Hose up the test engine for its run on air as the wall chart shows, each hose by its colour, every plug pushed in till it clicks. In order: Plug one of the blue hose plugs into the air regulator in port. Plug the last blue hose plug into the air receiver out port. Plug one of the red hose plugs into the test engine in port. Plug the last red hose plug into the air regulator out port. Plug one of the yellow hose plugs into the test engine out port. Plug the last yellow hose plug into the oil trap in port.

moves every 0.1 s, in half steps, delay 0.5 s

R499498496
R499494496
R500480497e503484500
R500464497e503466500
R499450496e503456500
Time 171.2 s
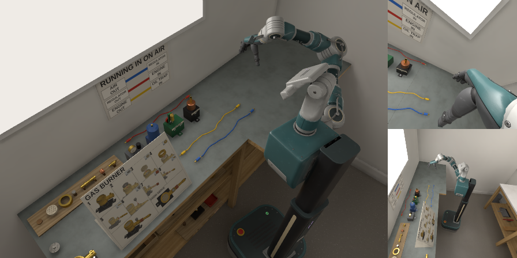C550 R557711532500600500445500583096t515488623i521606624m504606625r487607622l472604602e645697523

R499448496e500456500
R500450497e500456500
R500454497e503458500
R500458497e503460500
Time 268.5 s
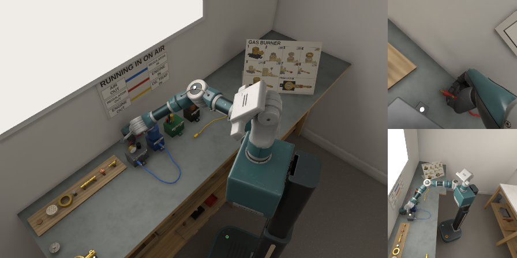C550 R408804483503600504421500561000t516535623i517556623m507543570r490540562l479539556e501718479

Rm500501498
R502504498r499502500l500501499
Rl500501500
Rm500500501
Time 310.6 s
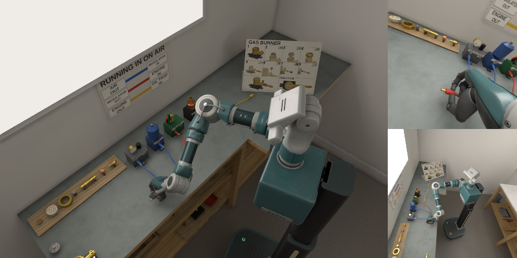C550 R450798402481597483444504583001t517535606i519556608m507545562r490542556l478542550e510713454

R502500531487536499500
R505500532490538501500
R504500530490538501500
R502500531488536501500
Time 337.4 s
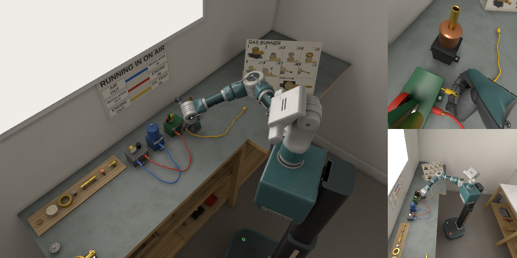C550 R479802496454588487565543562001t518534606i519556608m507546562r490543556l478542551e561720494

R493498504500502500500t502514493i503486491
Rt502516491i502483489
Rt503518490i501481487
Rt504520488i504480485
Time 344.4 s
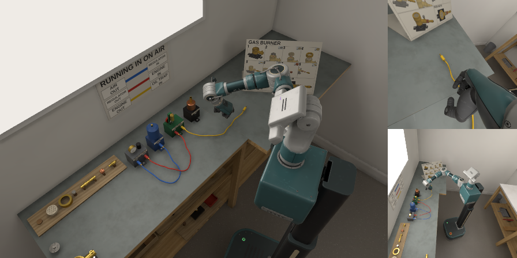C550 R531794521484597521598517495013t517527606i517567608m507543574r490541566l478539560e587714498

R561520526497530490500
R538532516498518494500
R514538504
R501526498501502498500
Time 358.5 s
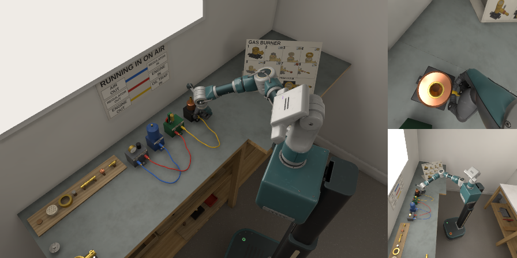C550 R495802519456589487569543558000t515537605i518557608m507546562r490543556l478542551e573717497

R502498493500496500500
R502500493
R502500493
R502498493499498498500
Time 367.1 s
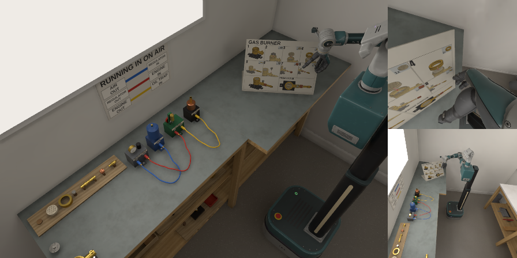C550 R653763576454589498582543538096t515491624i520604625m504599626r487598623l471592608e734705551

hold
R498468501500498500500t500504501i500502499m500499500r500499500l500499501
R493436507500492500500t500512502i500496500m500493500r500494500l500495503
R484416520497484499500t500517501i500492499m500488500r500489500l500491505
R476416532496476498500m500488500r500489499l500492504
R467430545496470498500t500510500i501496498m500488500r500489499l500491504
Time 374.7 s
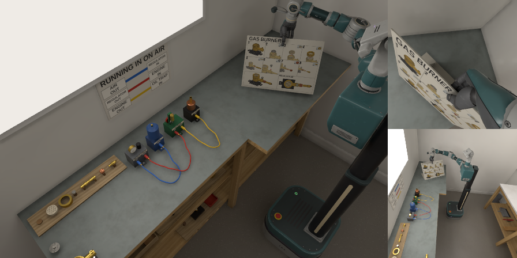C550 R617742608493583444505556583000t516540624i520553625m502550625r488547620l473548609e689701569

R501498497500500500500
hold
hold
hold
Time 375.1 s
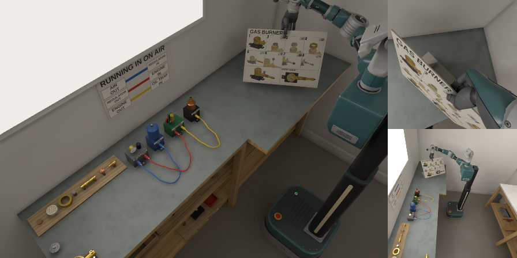C550 R616731608493580440504560580000t516540624i521553625m502550625r488548621l473548609e686697569

R494496468498498501500
R487496439
R483494418499496503500t503539477m503487493e525502498
R478494407498494504500e522500498
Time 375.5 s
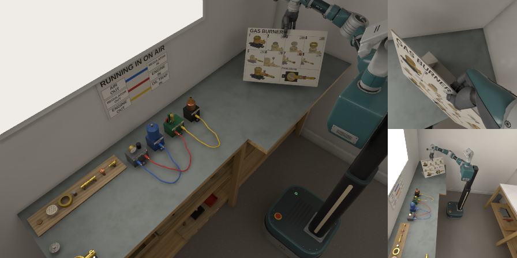C550 R617731608493580440504560580000t516540624i521553625m502550625r488548621l473548609e686697569

R478494403495494503500
R477496401495494503500m500488493r500499500
R477496401497494502500
R476496399497494502500
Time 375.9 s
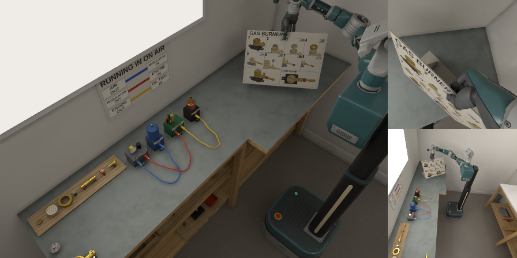C550 R614731597493579440502561580000t516540624i521553625m503550625r488547620l473548609e690698568

R476494399498494504500m504487492
R476496399496494505500
R476496404
R479496411497496502500
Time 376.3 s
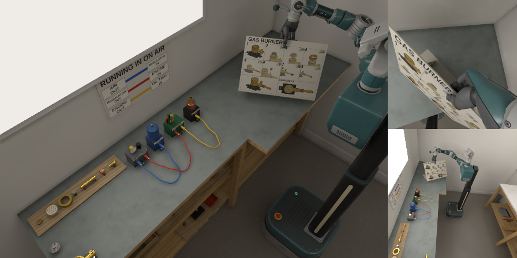C550 R610731577494578438497562578000t516540624i521553625m501550625r487548621l473548609e693698568

R484496427497494502500
R488496444e487496501
R494496468e496494500
Rt502538477
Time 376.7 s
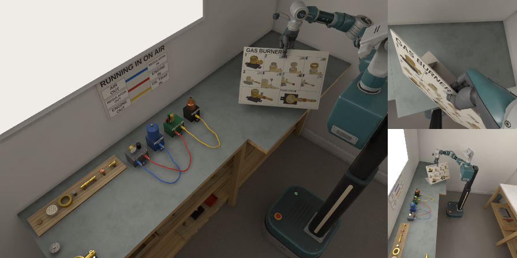C550 R605731556494577437492563577000t516540624i521553625m502550625r487548621l473548609e691699568

hold
hold
hold
B500506503
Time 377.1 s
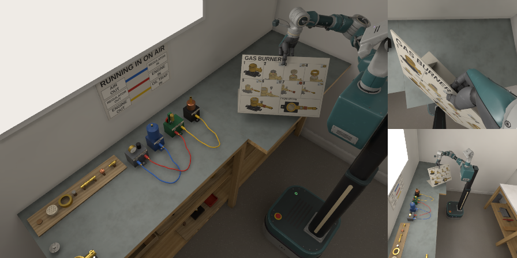C550 R603730544495577436490564577000t516540624i521553625m502550625r487548621l473548609e688698569

B501517510
R496498493 B502530518
B502542525
B502552530
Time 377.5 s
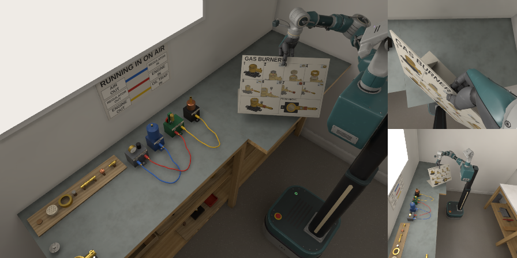C550 R603730544495576436490564576000t516540624i521553625m503550625r487548621l473548609e688698569

B502559534
R504496498498500501500t501539477 B502564537
B502566538
B502566538
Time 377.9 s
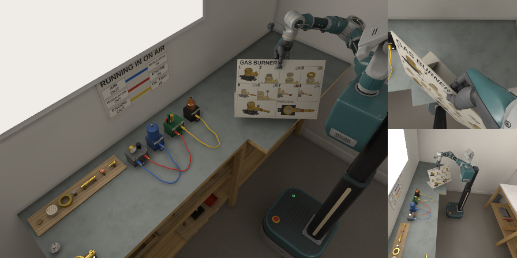C550 R590730534498576435486564576000t516540624i521553625m503550625r487547621l473548609e673697562

B502563537
B502558534
R504498499 B502551530
B501542525
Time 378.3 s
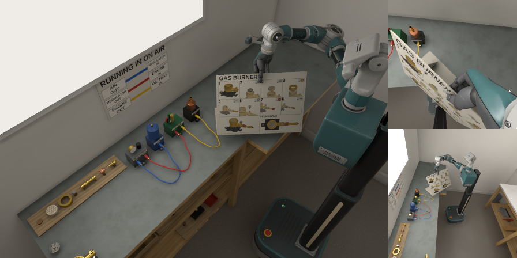C550 R562730506505576435478564574000t516540624i521553625m503550625r487548621l473548609e643698543

B501531519
B501519511
B502508504
B505503504
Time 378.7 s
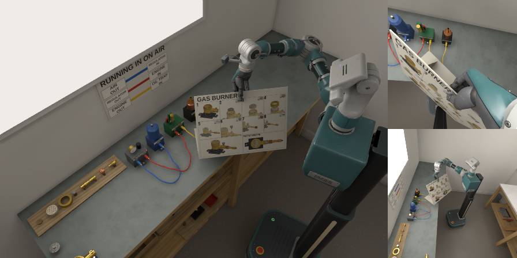C550 R539730477511576436471564571000t516540624i521553625m502550625r487548621l473548609e616698522

B513506509
B523512517
B532518524
Rt500539477 B538523530
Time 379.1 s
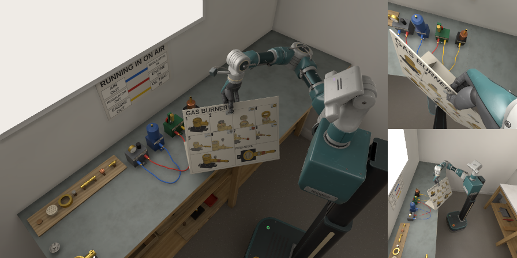C550 R531730465514576437468564570000t516540624i521553625m502550625r487548621l473548609e606698514

B543526533
B547528535
B549529536
B549529537
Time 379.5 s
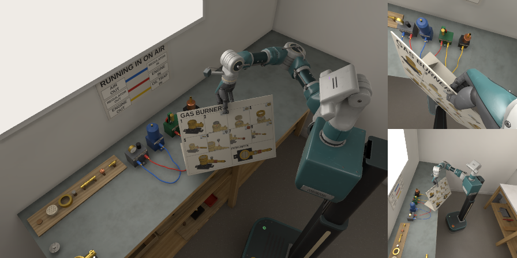C550 R519730462516576437465564568000t516540624i521553625m503550625r487548621l473548609e590698513

B547528537
B544526535
B540524530
B534520525
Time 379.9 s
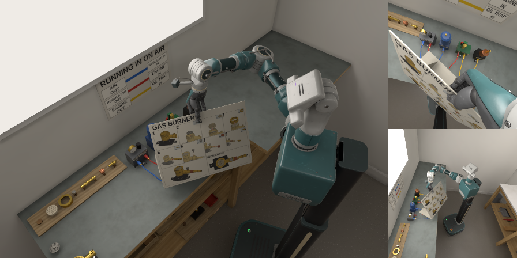C550 R492730451522576439459564565000t515540624i521553625m502550625r487548621l473548609e565698509

B527515520
B518510514
B509505507
hold
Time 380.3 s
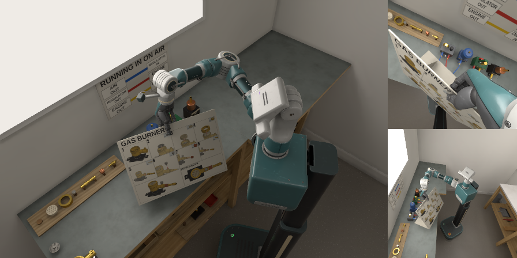C550 R463730435528576442452564560000t515540624i521553625m502550625r487548621l473548609e529698501

hold
hold
hold
hold
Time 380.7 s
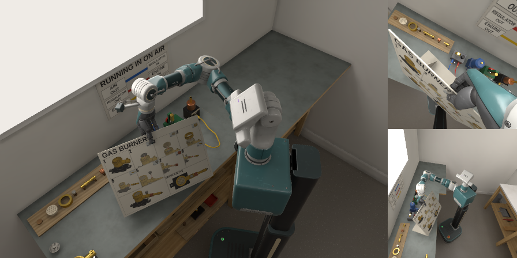C550 R449730425532576443449564558000t515540624i521553625m502550625r487548621l473548609e508698493

hold
hold
Rt499538477i498477488m503486492r500499500
hold
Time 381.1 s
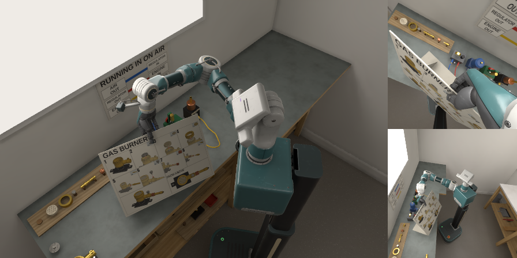C550 R450730426531576443449564558000t515540624i521553625m502550625r487548621l473548609e507698493

hold
R498500470498494498500
R495502440494488496500
R493504414492482496500
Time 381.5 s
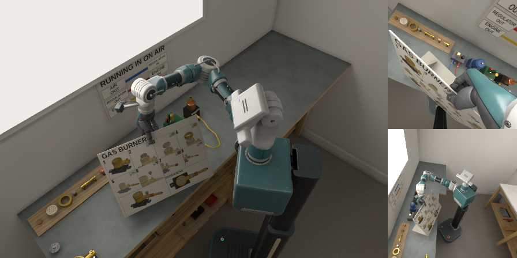C550 R449730425531576443449564558000t515540624i521553625m503550625r487548621l473548609e507698493

R492504402492480496500
R492504396492478494500
R492504396492478494500
R494504396490478494500e439498439
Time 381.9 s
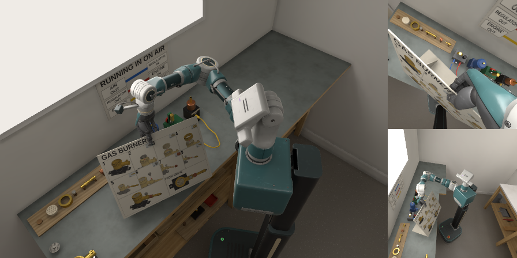C550 R449730422534575443448565556000t515540624i521553625m503550625r487548622l473548609e506698492

R494506398490478494500e443502437
R495518414492482496500
R495532434494488496500
R499540466496494498500
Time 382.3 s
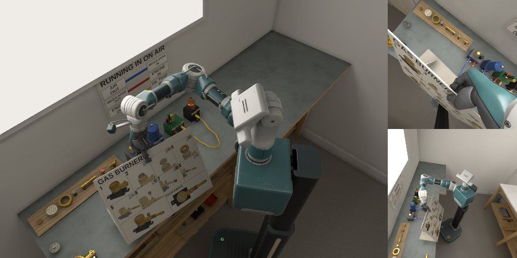C550 R447732399546570446443570542000t515540624i521552625m503550625r487548622l473548609e489699479

R502536488
R504522500500500500500
hold
R500500496m502487493r501498499
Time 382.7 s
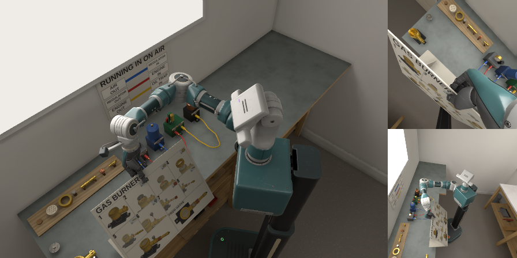C550 R447736381556566450440574531000t515540624i521552625m503550625r487548622l474548609e479701468

hold
hold
hold
hold
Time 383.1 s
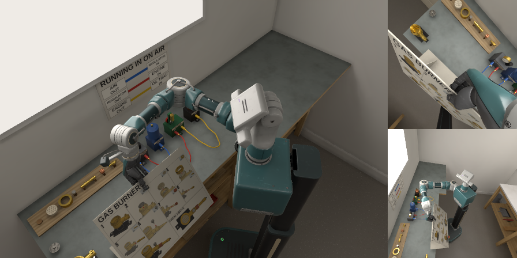C550 R447741380556566450440574530000t515540624i521552625m503550625r487548622l474548609e479703467

R502502498500500498500
R502508496500502496500
R500510496
R500510496500502498500
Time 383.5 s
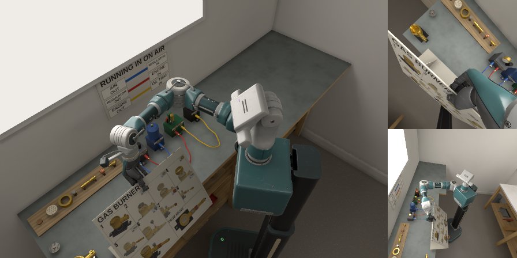C550 R446741380556566450440574530000t515540624i521552625m504550625r488548622l474548609e478703467

R500510498500502498500
R500510496
R500510496500500498500
R502510496502500498500
